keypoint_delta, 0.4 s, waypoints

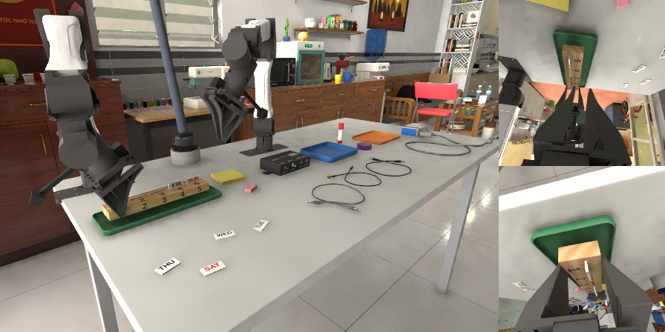R -292 303 589, 35 88 31, -65 -1 76, 48. L -67 185 742, -47 81 -35, 57 -2 -82, 19. Camera 1114, 0 33 94, 100 1 0

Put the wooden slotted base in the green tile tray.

R503514501493500509505500492 L500500500
